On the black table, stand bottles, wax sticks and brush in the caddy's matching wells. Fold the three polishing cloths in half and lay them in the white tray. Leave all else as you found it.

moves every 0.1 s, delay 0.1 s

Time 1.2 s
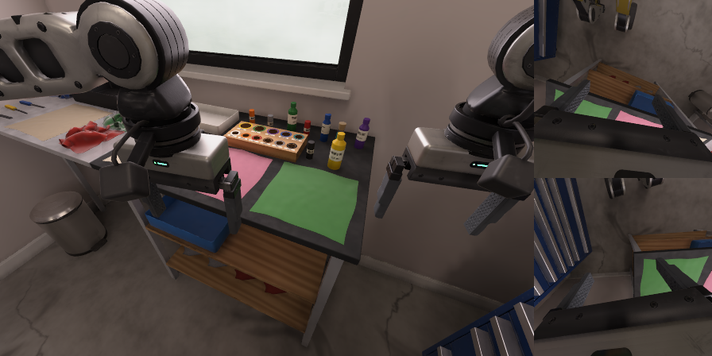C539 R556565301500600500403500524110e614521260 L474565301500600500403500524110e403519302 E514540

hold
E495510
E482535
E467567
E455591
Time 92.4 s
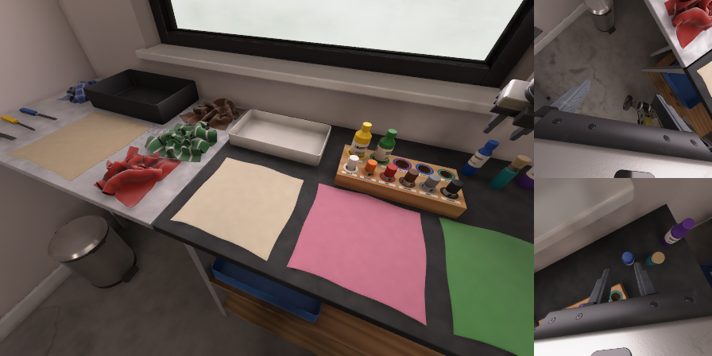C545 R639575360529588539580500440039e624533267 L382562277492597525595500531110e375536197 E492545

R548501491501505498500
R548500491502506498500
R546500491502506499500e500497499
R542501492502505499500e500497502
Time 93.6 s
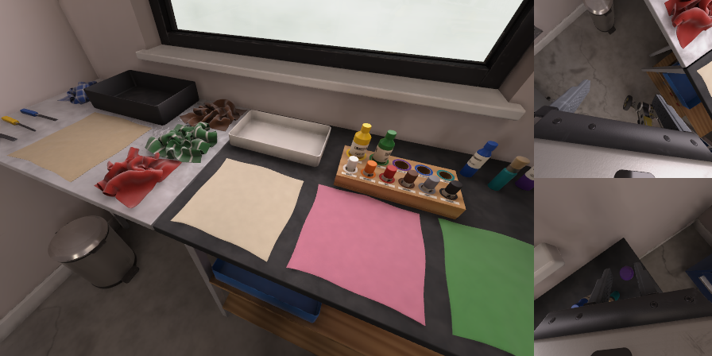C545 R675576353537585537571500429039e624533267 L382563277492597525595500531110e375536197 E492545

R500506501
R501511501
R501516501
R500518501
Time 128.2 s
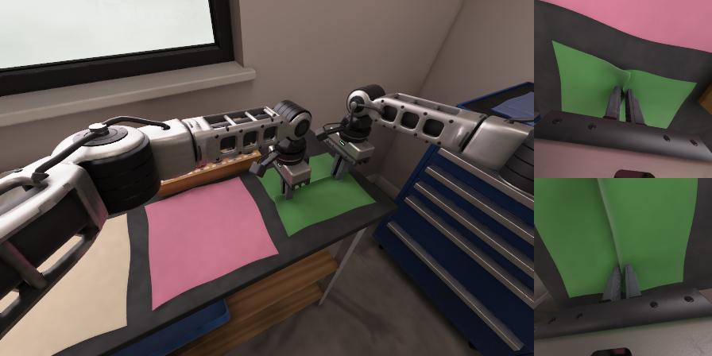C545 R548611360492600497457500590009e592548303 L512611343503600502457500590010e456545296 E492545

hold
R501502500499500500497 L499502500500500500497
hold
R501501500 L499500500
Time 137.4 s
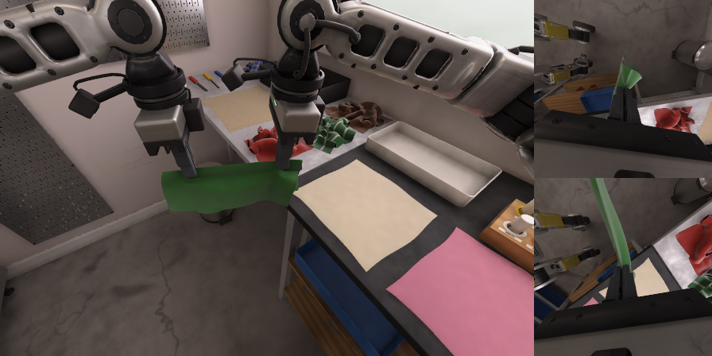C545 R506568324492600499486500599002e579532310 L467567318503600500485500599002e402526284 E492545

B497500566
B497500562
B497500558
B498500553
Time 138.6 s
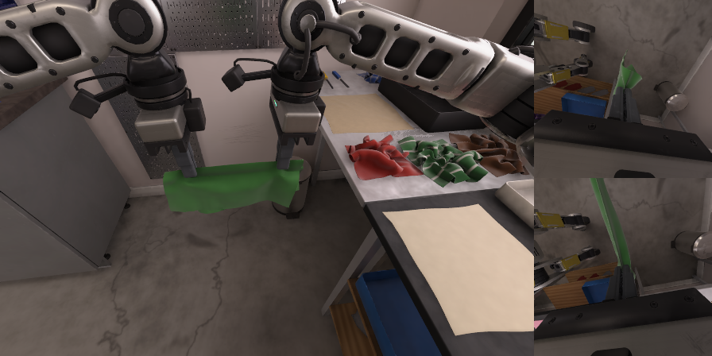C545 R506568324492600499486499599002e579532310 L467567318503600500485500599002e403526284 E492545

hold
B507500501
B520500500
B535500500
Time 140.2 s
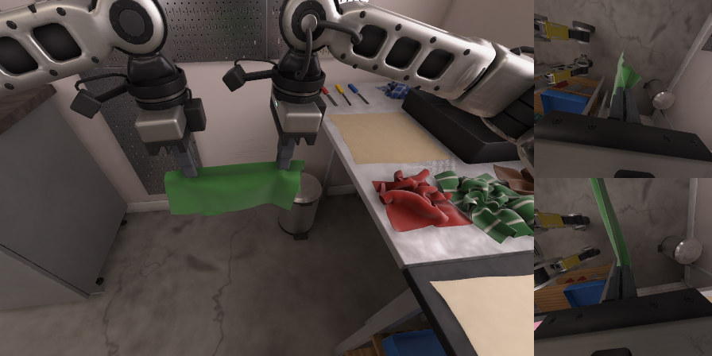C545 R507568324491600499486499599002e580532310 L467567318503600500486500599002e403526285 E492545

B503500466
L500500500 B503500459
R502500500 B504500453
B504500448
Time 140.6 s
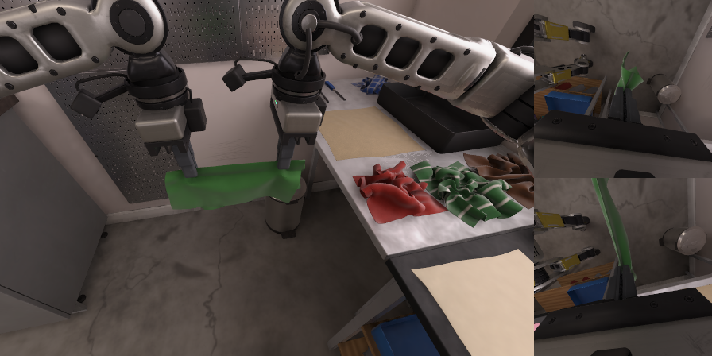C545 R507568324491600499486499599002e580532310 L467567318503600500486500599002e403526285 E492545

L500500501 B504500443
B504500438
B505500433
B505500429
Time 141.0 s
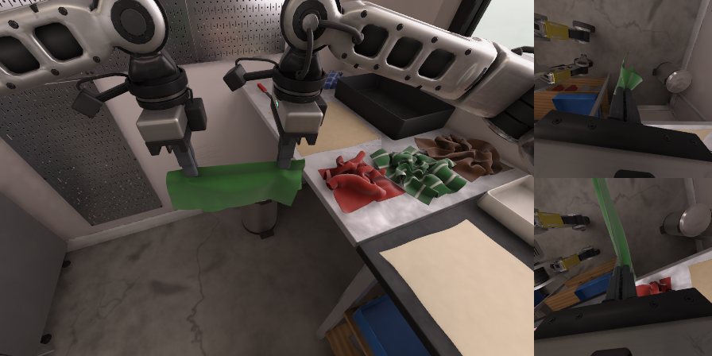C545 R507568324491600499486499599002e580532310 L467567318503600500485501599002e403526285 E492545

B505499426
B505499423
R502500500 B505500420
L500500500 B505500418
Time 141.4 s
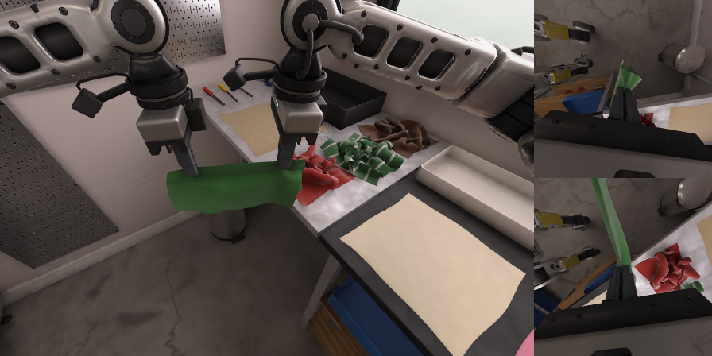C545 R507568324491600499486499599002e580532310 L467567318503600500485501599002e403526285 E492545

B506500416
B506499416
B506499416
B506499416
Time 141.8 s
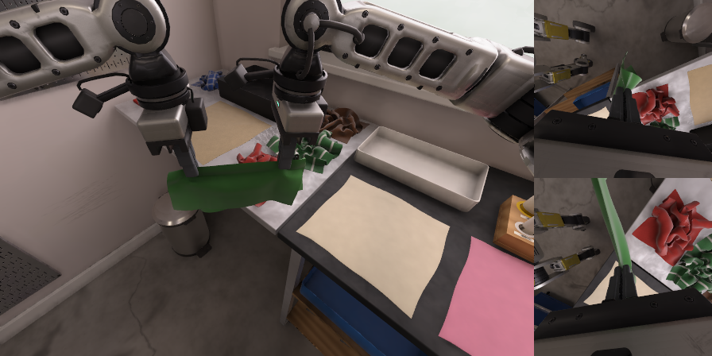C545 R507568324491600499486499599002e580532310 L468568318503600500485501599002e403526285 E492545

B505500417
B505500418
B505500420
B506500423
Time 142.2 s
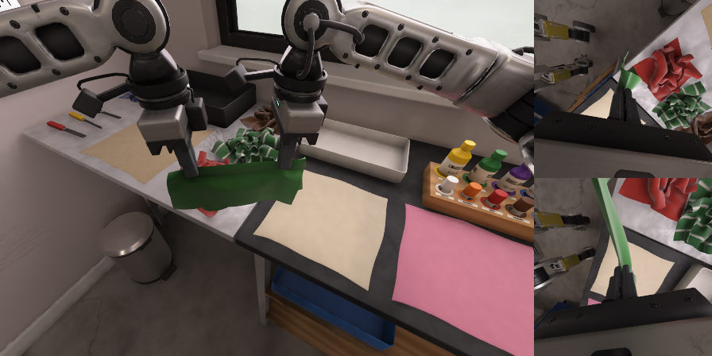C545 R507568324491600499486499599002e580532310 L468568318503600500485501599002e403526285 E492545

B505500427
B505499430
B504499434
B504500438
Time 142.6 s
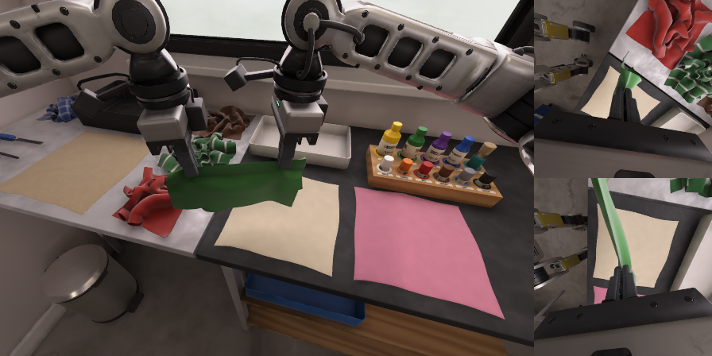C545 R507568324491600499486499599002e580532310 L468568318503600500485501599002e403526285 E492545

B504500444
R499500500 B504500449
B503500455
L499500499 B502500461
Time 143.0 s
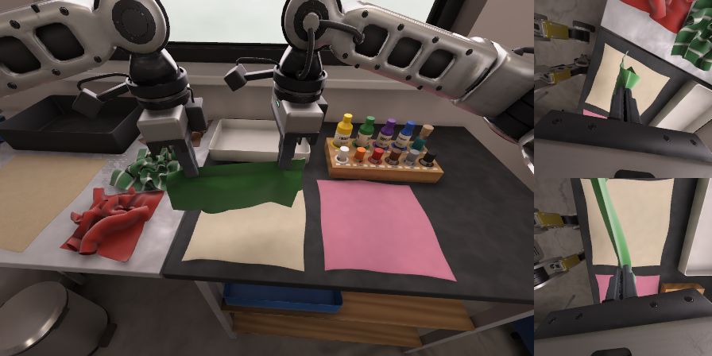C545 R507568324491600499486499599002e580532310 L468568318503600500485500599002e403526285 E492545

B502500467
B502500473
L499500500 B502500480
B501500488
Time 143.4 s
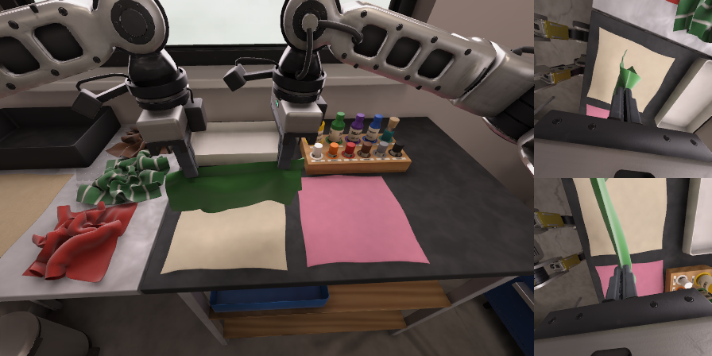C545 R507568324491600499485499599002e580532310 L467568318503600500485500599002e403526285 E492545

R499500500 L498499499 B500500495
hold
L499500500
hold
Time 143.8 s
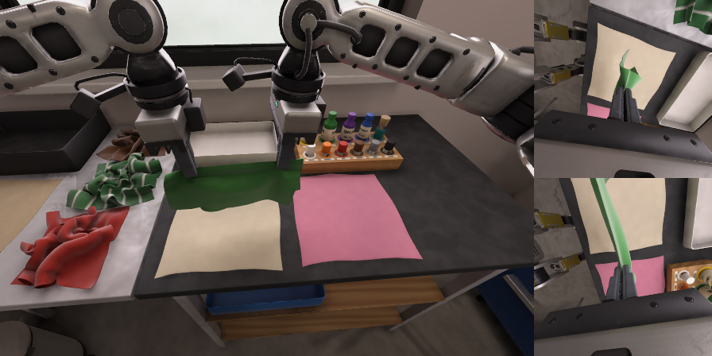C545 R506568324491600499485500599002e579532310 L467567318503600500485500599002e403526284 E492545

hold
hold
R500500500 L500500500
hold
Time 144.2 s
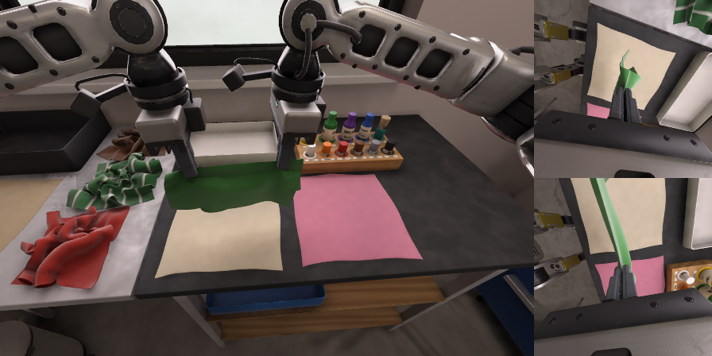C545 R507568324492600499486500599002e579532310 L467567318503600500485500599002e403526285 E492545

hold
hold
hold
hold
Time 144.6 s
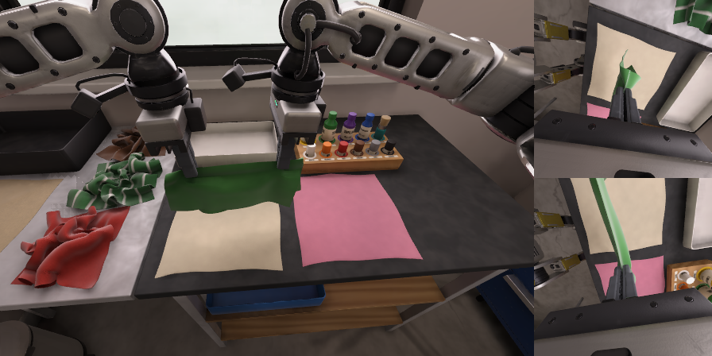C545 R506568324492600499486500599002e579532310 L467568318503600500485500599002e403526285 E492545

hold
hold
hold
hold
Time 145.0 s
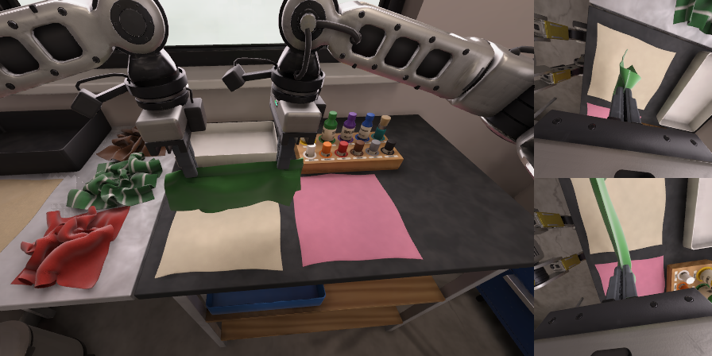C545 R506568324492600499486500599002e579532310 L467567318503600500486500599002e403526285 E492545

hold
R499500503501500500500 L499500503501500500500
R498500508 L497500508
R495499515503501500500 L494500515503501500500
R493499521505501501500 L492500521504501501500
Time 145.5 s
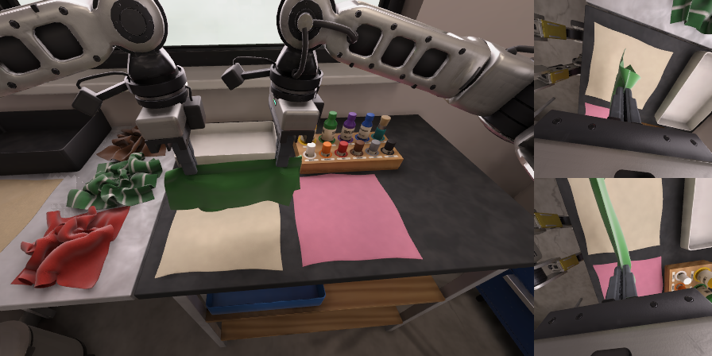C545 R506568326491600500486498599002e579532310 L466567320503600501486499599002e403526285 E492545

R491499525506501501500 L491499527506501501500
R491499529506502500500 L490499530507502501500
R490499531507502500500 L489499532507502501500
R490499531507502501500 L489499532507501500500
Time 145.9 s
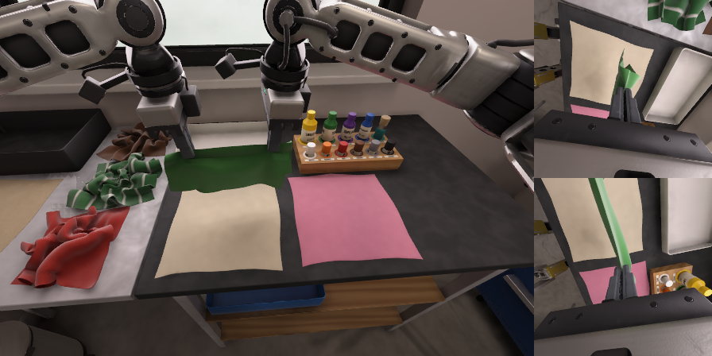C545 R502568338491599509488490599002e574531312 L462567332502599510488490599002e403526285 E492545

R490499531507502501500 L490499532507501501500
R490499531507501501500 L490499532507501501500
R491499532508501501500 L490500532507502501500e505497503
R491499532508502501500 L491500533507502500500
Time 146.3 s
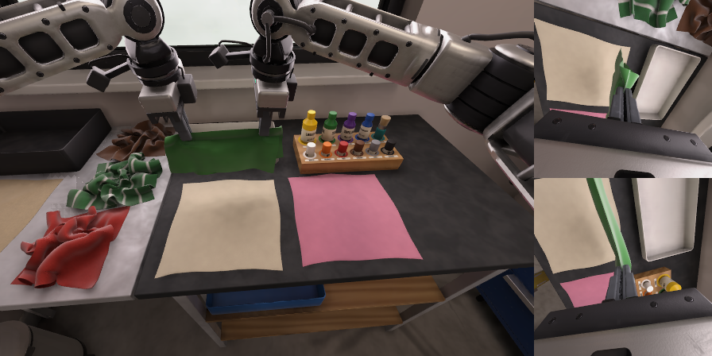C545 R497567351489598519490480598002e568530313 L458567346502598519490481598002e405526286 E492545

R492500532507502500500 L492499533508502501500
R493500532507502500500 L492501533508501501500
R493501532509501501500 L492501533509501501500
R494501532510500501500 L493501533510501501500
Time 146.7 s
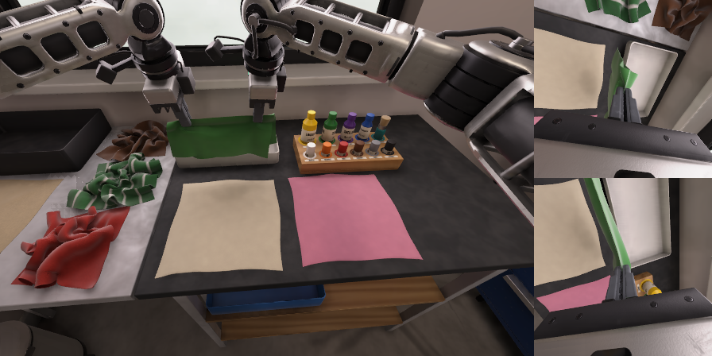C545 R493567365489595529493470595002e562529314 L454567360501596530492471595002e408526288 E492545

R495502533511500501500 L494502534510500501500
R496502533511500501500 L495503534510500501500
R497503533511500501500 L496503534511500500500
R498503533511500501500 L497502534511500500500
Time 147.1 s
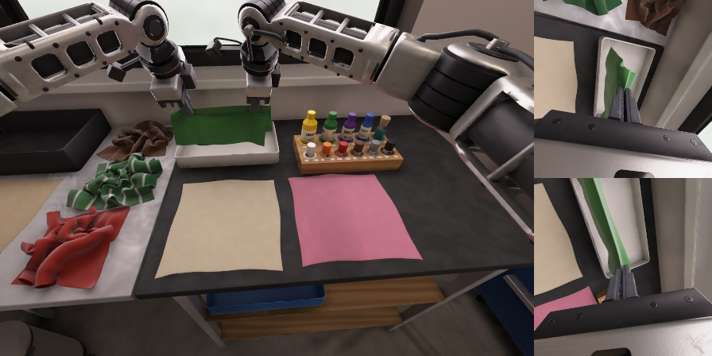C545 R491568379488589543493456589002e557529314 L451568374500590543494457590002e412528290 E492545

R498503533511501500500 L497502534511499501500e513502505
R498503534511501500500 L498503535512499501500e514503505
R498503534511500501500 L498503535512500501500e517505507
R499503532511500501500 L498504534511500501500
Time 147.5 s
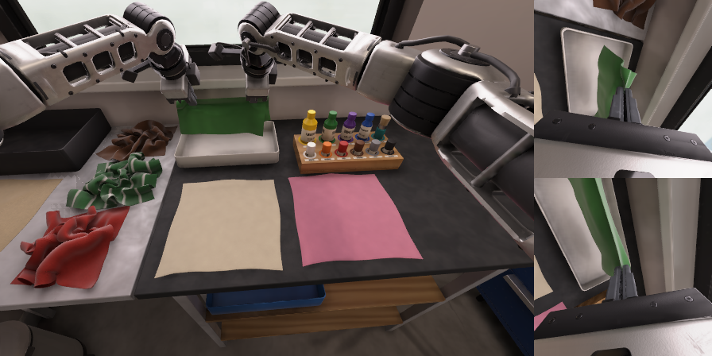C545 R490569393487582556494443582002e551531314 L450569389499582557494443582002e418529293 E492545

R499503529510500501500 L498503530510500501500
R499503525508500500500 L498502526509500500500
R499502518506500500500 L499501519507500500500
R500501511504500500500 L499501512505499500500
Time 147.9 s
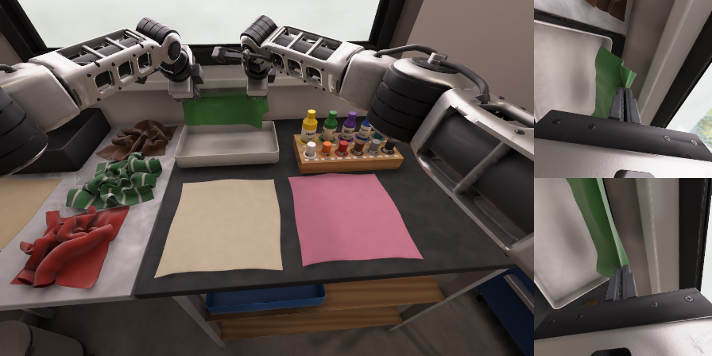C545 R489570405487574566494433574002e544533313 L449570401499574567495433574002e427532296 E492545

R501500506
hold
hold
hold
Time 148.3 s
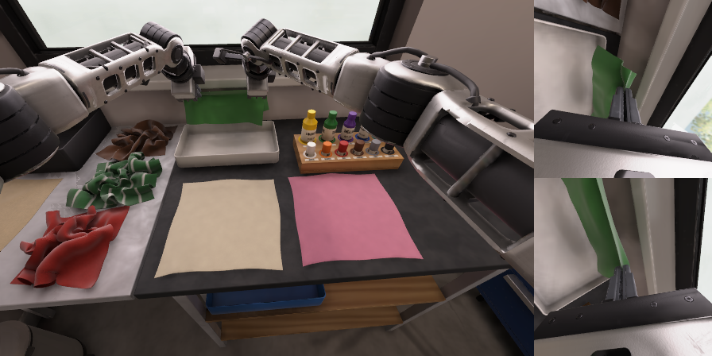C545 R489570407486572568494431572002e542533313 L449570403498572569494431572002e429533296 E492545

hold
hold
hold
hold
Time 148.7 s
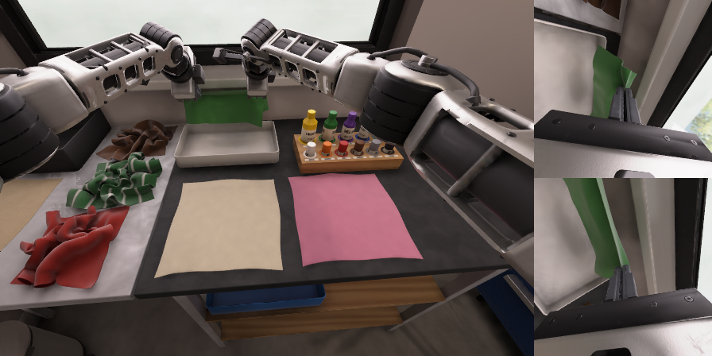C545 R489570407486572568494431572002e542533313 L449570403498572569494431572002e429533296 E492545

hold
hold
hold
hold
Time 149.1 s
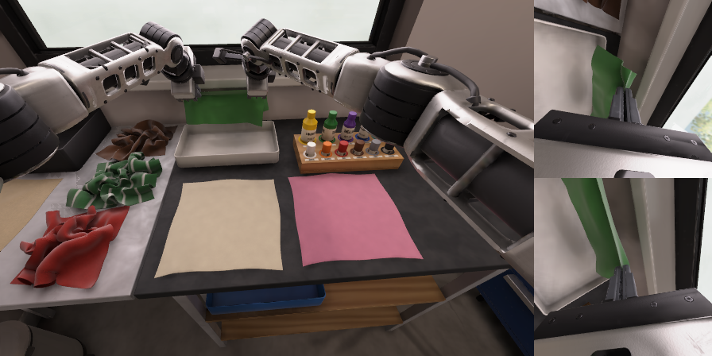C545 R489570407486572568494431572002e542533313 L449570403498572569494431572002e429533296 E492545

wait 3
R500501500501500500500 L500501501
R500504501 L500504502
R500508502501501500500 L500508502501500500500
R500511502501501500500 L500511502
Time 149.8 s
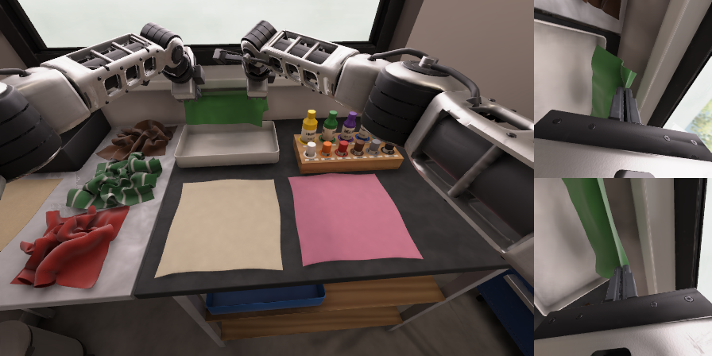C545 R489571407486571569494430572002e542534313 L449571404498572569494431572002e430534297 E492545

R499513502502500500500 L499513503502500500500
R500515503 L500514504
R500515502501500501500 L500516502501500501500
R500516500 L500516499
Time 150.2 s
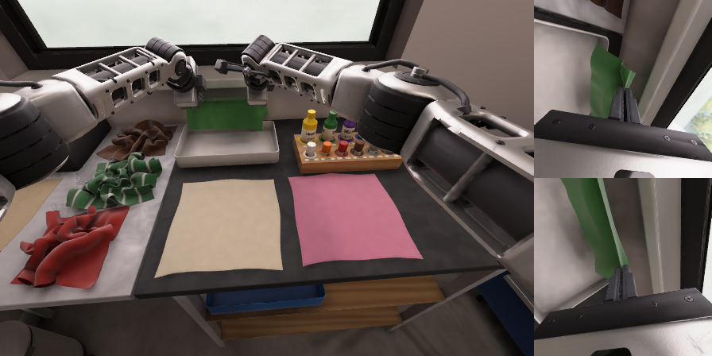C545 R489576408486570570495429570002e541537313 L449576405498570571494429570002e430537297 E492545

R500515495499500500500 L500515495498500500500
R500514491496500499500 L500514492496500499500
R501514490495500499500 L501513490496500499500
R501513489495500500500 L501513489495500500500
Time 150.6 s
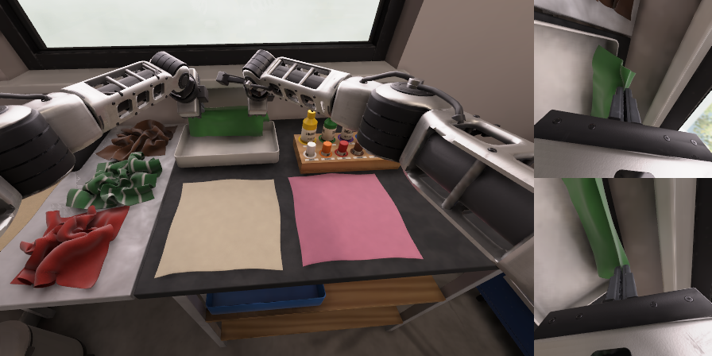C545 R489583406486572568495431572002e542540313 L449583403498572569494431572002e430540296 E492545

R501513488494500500500 L500513488494500500500
R501513487493500500500 L501513487493500500500
R501513487493500499500 L500512486492500500500
R501512487493500499500 L501512486492500499500
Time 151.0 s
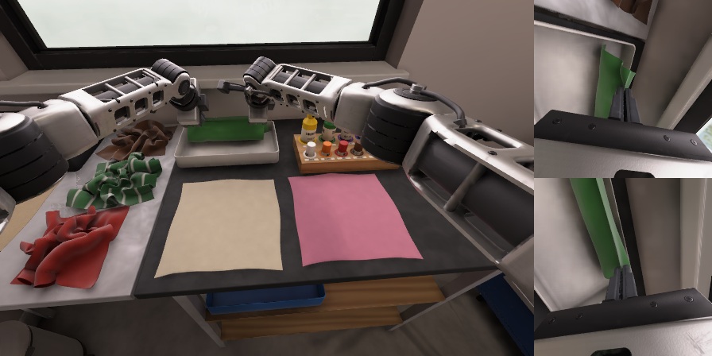C545 R489589401486577562495437578002e544541313 L449589398499578563494437578002e427541295 E492545

R501512487492500499500 L501512487493500499500
R501512487492500500500 L501512487493500500500
R501512487492500500500 L501512487492500500500
R501512487493500499500 L501512487492500499500
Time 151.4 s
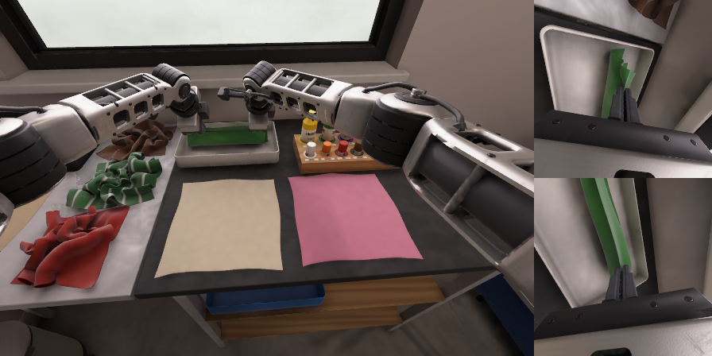C545 R490594395487584553494446584002e545543313 L450594392499584554494446584002e426543295 E492545

R501513487493500499500 L500513487493500499500e499500500
R501513487493500499500 L500513487494500500500
R501513487493500500500 L501512488494500500500
R501513488494500500500 L501513488493500500500
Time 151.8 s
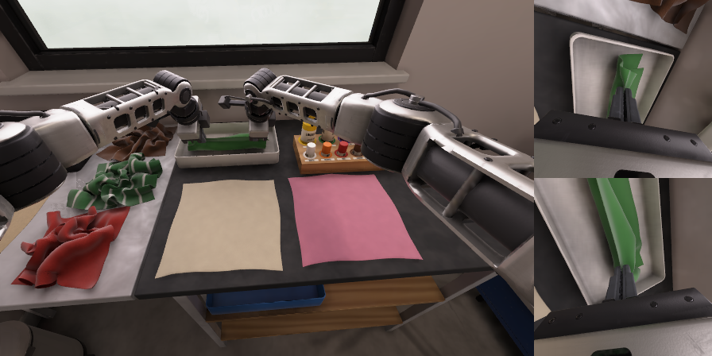C545 R490600390488589544493455589002e545545313 L450600387500589545493455589002e426544295 E492545

R501511490494500500500 L501511489494500500500
R501509490495500499500 L500509490495500500500
R500507493496500499500 L500507493496500499500
R500505496 L500505496497500499500
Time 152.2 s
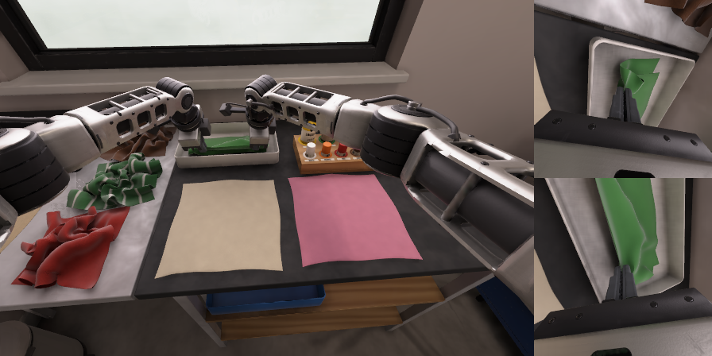C545 R490605385488593536493463593002e545547312 L451605382501593537493463593002e426545294 E492545

R500502498499501500500
hold
hold
hold
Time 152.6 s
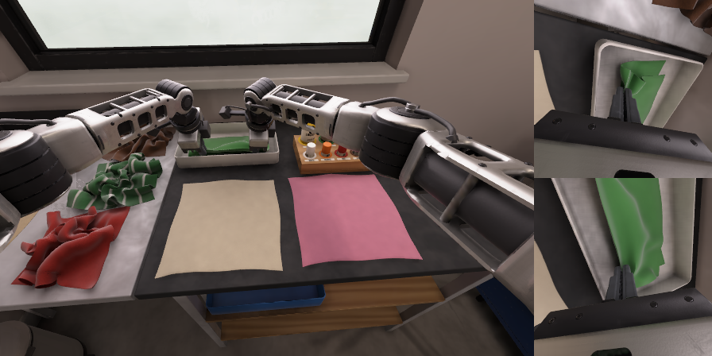C545 R490606384489593534494465594002e545547312 L451606381501594534493466594002e426546294 E492545

L500500499
R501499499 L500500498
R501499497499499500500 L500500497499500501500
R501499497 L500500496
R501500497498500500500 L500499496
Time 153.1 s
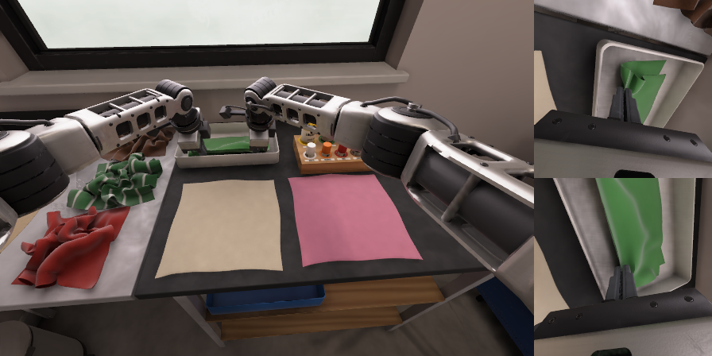C545 R491606383489594533493466594002e546547312 L451606380501594534493466594002e425546294 E492545

R500500496 L500499496499499500500
R500499497 L500500497
L500500498
R501500499
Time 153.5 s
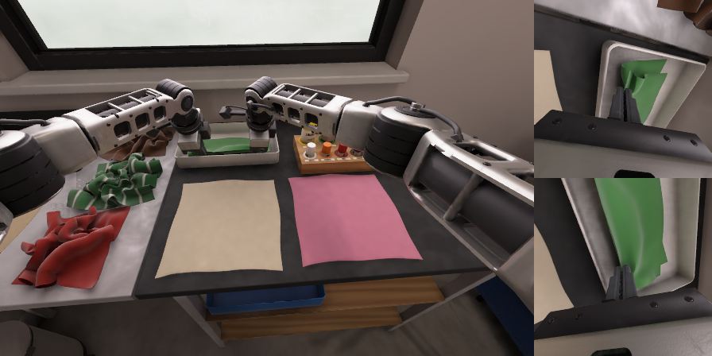C545 R491606382489594532493467594002e547547312 L451606379501594533492467594002e424546294 E492545

hold
hold
hold
R500500500500500500515 L500500500500500500515
hold
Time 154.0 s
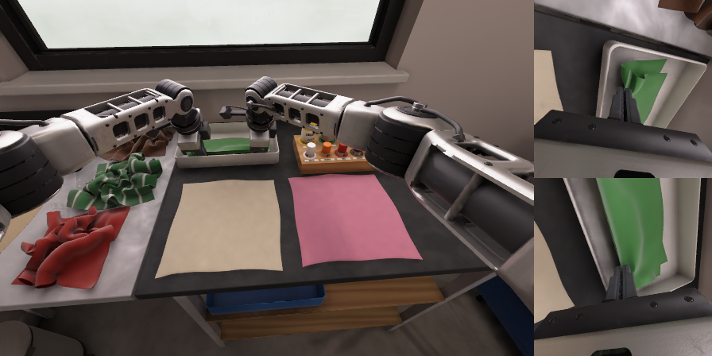C545 R491606382488594532493467594002e547547313 L451606378501594533492467594002e424546294 E492545

hold
hold
L500500500
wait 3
R500499500 L500499500
R500497500 L500497500
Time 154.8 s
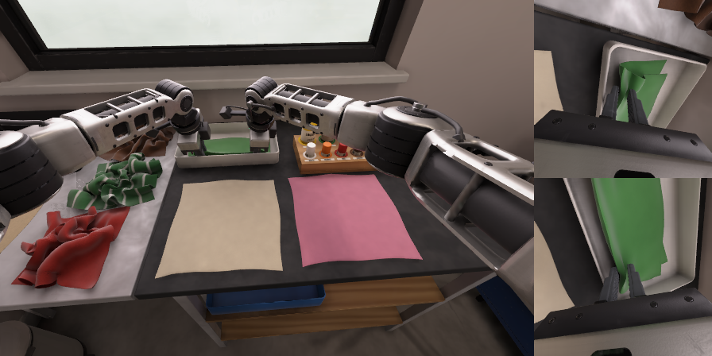C545 R491606382489594532493467594017e547547313 L451606378501594533493467594017e424546294 E492545

R500493500499500500500 L500493500499501500500
R500489500 L500489500
R500486499499500499500 L500485499499500500500
R500483499499500499500 L500482499499500500500
